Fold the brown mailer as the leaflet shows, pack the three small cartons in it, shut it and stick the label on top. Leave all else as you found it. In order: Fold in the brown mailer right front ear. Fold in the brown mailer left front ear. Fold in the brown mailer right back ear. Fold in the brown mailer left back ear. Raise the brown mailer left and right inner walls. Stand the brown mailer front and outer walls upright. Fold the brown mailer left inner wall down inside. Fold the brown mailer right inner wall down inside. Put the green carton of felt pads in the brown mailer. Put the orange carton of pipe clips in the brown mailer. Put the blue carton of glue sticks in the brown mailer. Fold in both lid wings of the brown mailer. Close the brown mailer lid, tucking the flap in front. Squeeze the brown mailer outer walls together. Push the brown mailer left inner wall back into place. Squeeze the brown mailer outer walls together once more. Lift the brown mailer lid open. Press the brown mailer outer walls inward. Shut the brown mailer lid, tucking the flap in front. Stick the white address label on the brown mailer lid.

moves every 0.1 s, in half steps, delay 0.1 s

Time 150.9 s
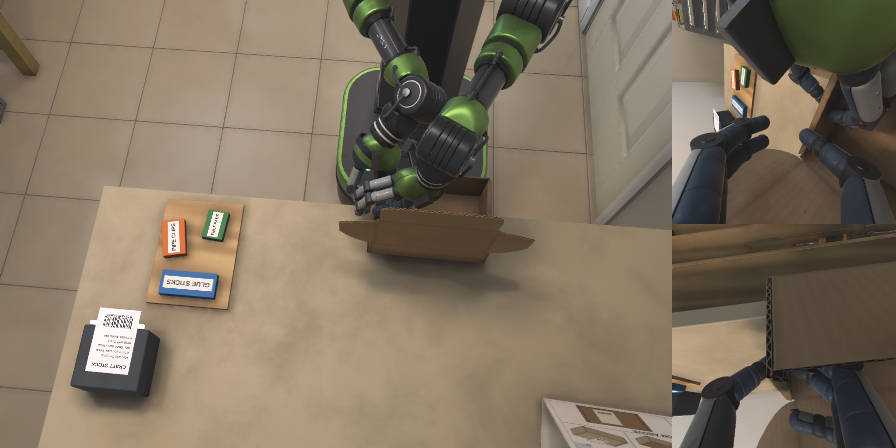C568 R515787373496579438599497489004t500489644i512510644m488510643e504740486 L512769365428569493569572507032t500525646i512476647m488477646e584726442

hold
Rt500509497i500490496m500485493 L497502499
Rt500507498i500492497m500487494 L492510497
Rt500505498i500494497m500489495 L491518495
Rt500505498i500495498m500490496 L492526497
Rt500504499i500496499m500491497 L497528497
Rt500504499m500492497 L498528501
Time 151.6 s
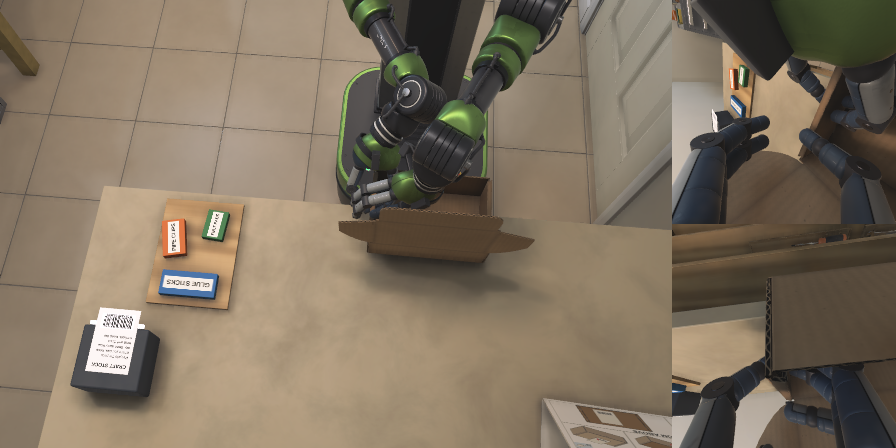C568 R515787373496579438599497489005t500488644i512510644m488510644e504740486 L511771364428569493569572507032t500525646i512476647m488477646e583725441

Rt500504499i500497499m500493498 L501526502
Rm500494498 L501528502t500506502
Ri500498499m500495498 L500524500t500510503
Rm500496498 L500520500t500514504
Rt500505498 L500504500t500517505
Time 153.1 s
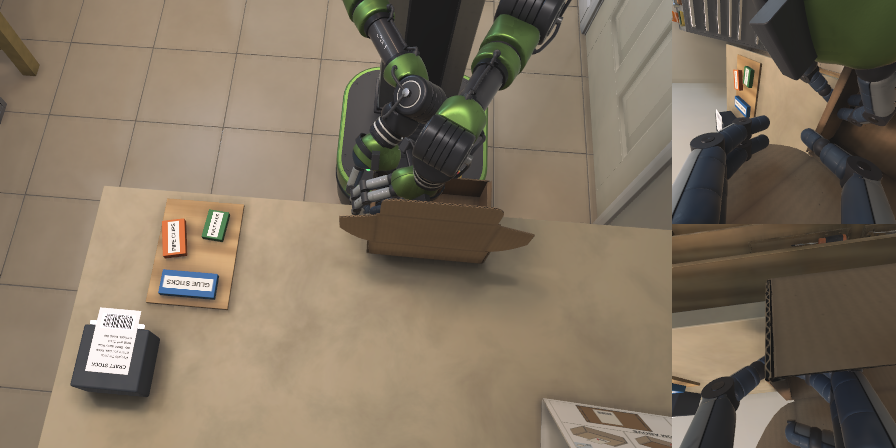C568 R515787373496579438599497489006t500487645i512510645m488510645e504740486 L511766364428569493569572507033t500526646i512476647m488477646e583725441

Rt500515493i500489495m500487494 L537490499
Rt500520490i500485493m500482492 L570482495
Rt500513494i500490495m500487494 L604476492
Rt500512495i500490496 L623472490
Rt500514494i500489495m500486494 L635474492
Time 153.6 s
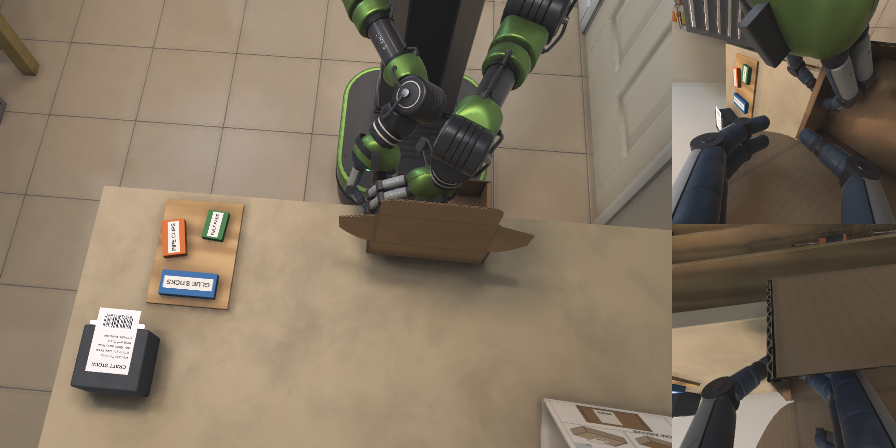C568 R514788373496579438599497489004t500488644i512510644m488510645e504740486 L520764363428569493569572507032t500525645i512476647m488477646e587727442

Rt500512495i500490496m500488495 L637476493
L638482494
R498498501 L637484493
R490498493 L638486494
R479498483 L638486494
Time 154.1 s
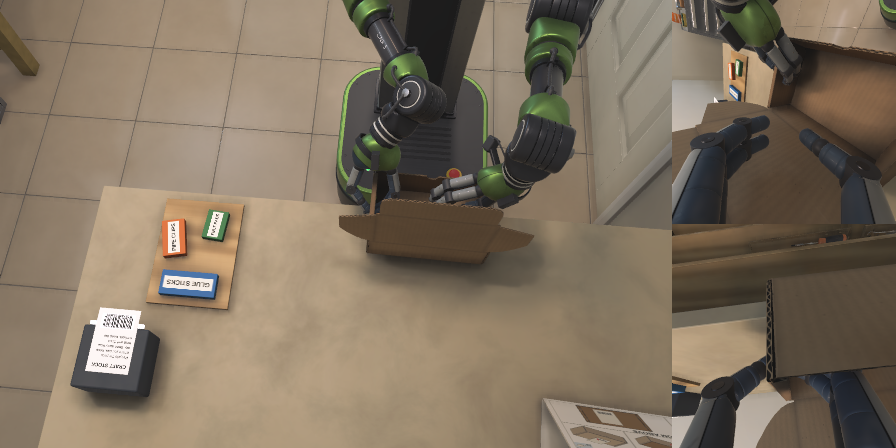C568 R514788373496579438599497489004t500488644i512510645m488510645e504740486 L548760361428569493569572507032t500525645i512476647m488477646e598730444

R466498469 L636488495
R452498458t500513494i500490495m500487494 L634488496499500498500
R441498448t500515493i500488494m500485493 L625490496497500499500
R431498441500502500500t500512495i500490495m500487494 L607490498496500500500
R426498439t500514494i500489495m500486493 L570492499
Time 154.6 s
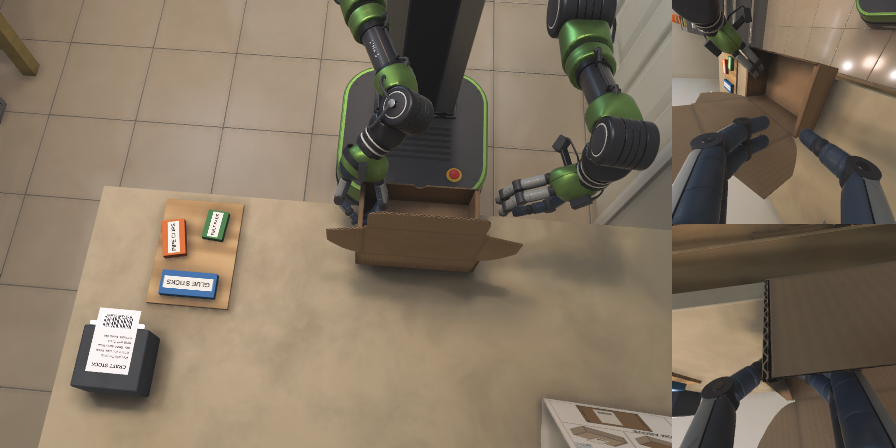C568 R506788365496579439599497489004t500488644i512509644m488510645e504739480 L579757359428569493569572506032t500525645i512476647m488477646e609731445

R425498437t500516492i500487494m500484492
R426498439t500519491i500485493m500482491
R430498444
R441498452
R451498461
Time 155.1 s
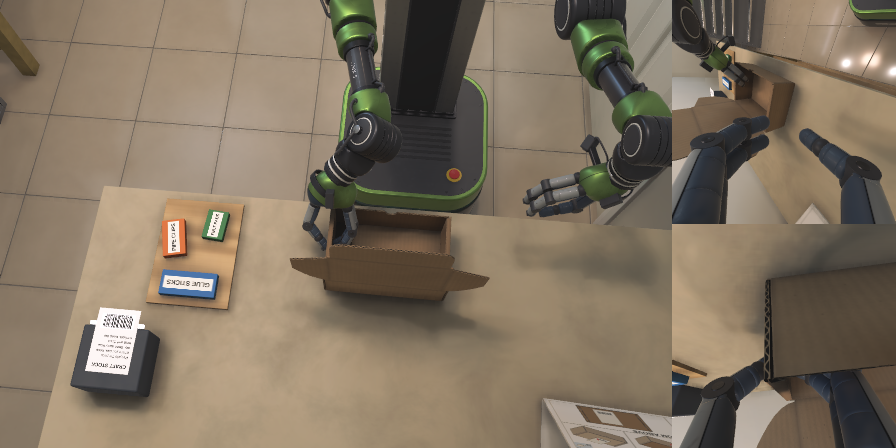C568 R492788353496579439599497489004t500488644i512509644m488509644e502737471 L586756358428569492569572505032t500525645i512476647m488477646e611731445

R462498469t500515493i500488494m500484493
R470498476t500517492i500486493m500483492
R481498487500498500500t500518491i500485493m500482491
hold
Rt500515493i500488494m500484492
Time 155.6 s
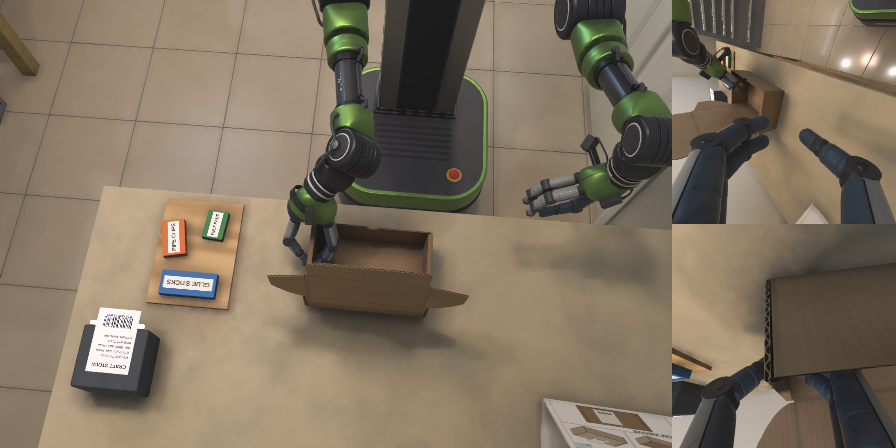C568 R484788346496579439599497489004t500488644i512509644m488509644e501735465 L586756358428569492569572505032t500525645i512476647m488477646e611731445

Rt500512495i500490495m500487494
hold
Rt500511496i500491496m500488495
Rt500506498i500495498m500494498
Rt500500499i500501500m500501500
Rt500499500i500502500m500502500
Rt500498500i500503500m500503500
Rt500497500i500503500m500503500
Rt500490500i500509501m500509501
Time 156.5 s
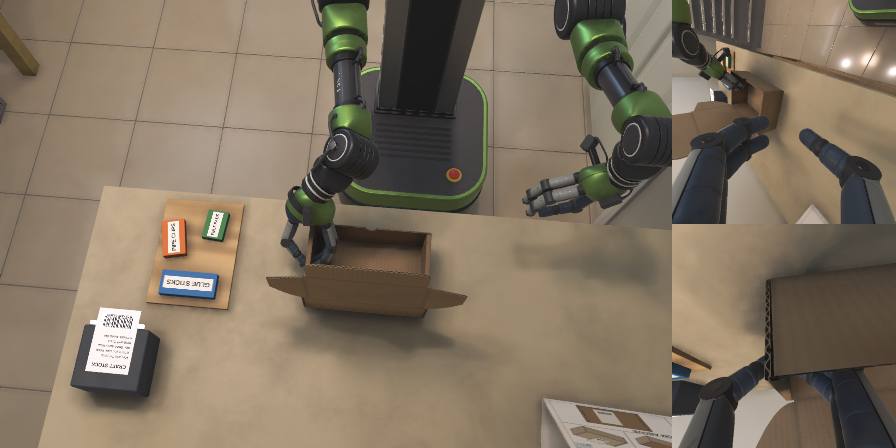C568 R484787346496579439599497490008t500486645i512511645m488512645e501735465 L585756358428569492569572505032t500525645i512476647m488477646e611731445

Rt500488500i500512501m500512501
Ri500511501m500511501
Rt500495501i500508501m500507501
hold
hold
